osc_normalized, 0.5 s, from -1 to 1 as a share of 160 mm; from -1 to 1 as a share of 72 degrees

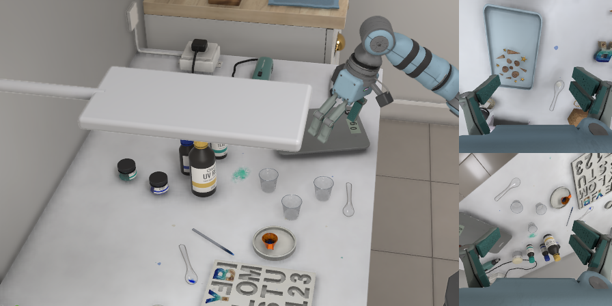R 384 -506 241, 29 3 -96, 59 78 20, 120. L 552 212 70, 0 0 -100, 0 100 0, 120. Camera 500 730 1156, 7 -78 -62, -100 -7 -2

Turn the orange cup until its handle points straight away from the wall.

[0.540, 0.213, -0.591, 0.142, 0.118, -0.483, -1.00, 0.000, 0.000, 0.000, 0.000, 0.000, 0.000, -1.00]
